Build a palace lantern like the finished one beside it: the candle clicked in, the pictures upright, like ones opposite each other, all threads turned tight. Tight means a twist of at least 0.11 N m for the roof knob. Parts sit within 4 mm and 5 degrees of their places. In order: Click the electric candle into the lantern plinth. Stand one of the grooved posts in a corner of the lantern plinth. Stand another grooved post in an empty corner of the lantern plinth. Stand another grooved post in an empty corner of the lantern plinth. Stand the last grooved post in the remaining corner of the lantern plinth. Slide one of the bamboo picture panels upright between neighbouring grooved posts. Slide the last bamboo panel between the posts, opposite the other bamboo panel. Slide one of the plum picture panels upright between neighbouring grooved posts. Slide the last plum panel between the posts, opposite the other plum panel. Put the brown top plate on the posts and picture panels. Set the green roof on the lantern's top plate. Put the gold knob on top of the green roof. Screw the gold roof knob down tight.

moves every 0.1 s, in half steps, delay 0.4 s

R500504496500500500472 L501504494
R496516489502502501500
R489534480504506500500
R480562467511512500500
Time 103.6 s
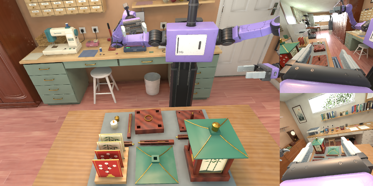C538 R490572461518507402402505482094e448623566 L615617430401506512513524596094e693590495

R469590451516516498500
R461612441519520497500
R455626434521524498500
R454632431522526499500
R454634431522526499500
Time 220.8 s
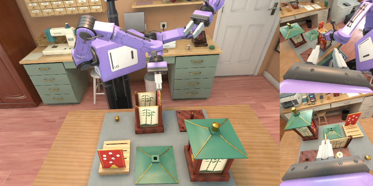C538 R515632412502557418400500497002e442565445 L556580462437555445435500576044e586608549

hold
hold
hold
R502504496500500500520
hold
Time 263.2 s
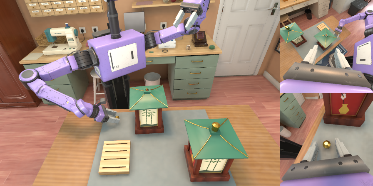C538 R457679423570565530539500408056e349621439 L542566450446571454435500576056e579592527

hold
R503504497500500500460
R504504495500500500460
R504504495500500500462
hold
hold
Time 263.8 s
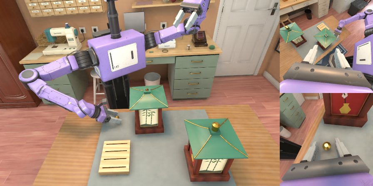C538 R458679423570565530539500408038e350620438 L542566450446571454435500576056e579592527

R503504497
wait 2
R503496497
R503484497
R506460496501502498500
R506434496501508498500
R510404493501514498500
R512380492500522500500
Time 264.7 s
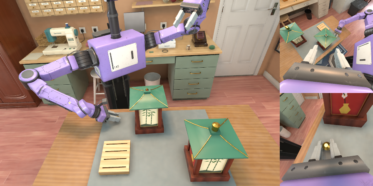C538 R458678423570565530539500408026e350620438 L542566450446571454435500576056e579592527

R520364489500528500500
R527356488502532501500
R536354488503534499500
R548354486501536498500
R559358485501536498500
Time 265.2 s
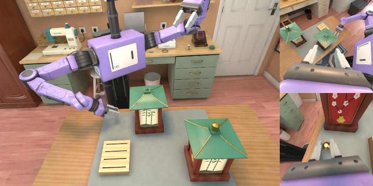C538 R459663423573564524532500405026e346623443 L542566450446571454435500576056e579592527

R573364484501536498500
R587372482501536498500
R600384481501536498500
R615400479501536498500
R628420478501536498500e591390453
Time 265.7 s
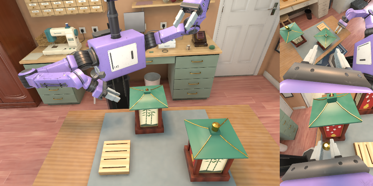C538 R466636420576565507510500400026e350615438 L542566450446571454435500576056e579592527

R632448478501534498500e599396461
R628478478499532497500
R607506480499526497500
R579524485499520497500
R547528488
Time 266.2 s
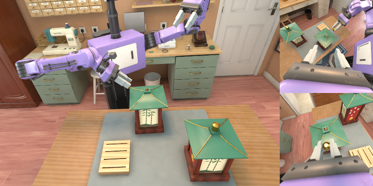C538 R486616417575565490486500401026e367594426 L542566450446571454435500576056e579592527

R523522493500506500500
hold
R504506495
hold
hold
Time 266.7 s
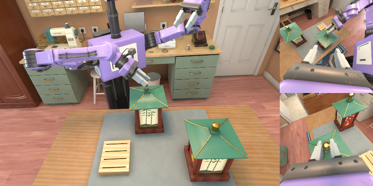C538 R503617414574564478472500404026e381585422 L542567450446571454435500576056e579592527

hold
R501506498
R501510498503500499500
R501512498
R501512498
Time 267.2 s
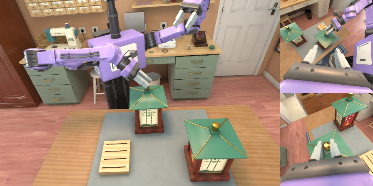C538 R503617414573564478471500404026e382585422 L542566450446571454435500576056e579592527

R501514498
R501514498
R502514496
R502514496
hold
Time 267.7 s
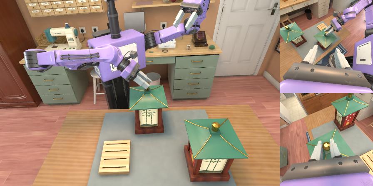C538 R503619414574564478471501404026e382586421 L542566450446571454435500576056e579592527

hold
hold
R503506497500500500512
hold
R503504497
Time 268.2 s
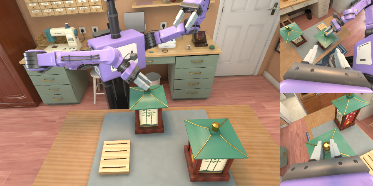C538 R503621414574564478471501404026e381586421 L542566450446571454435500576056e579592527

hold
R502500496
hold
R502500496501500503500
R502502496504500511500
R502504496506500520500
R501506498509500533500
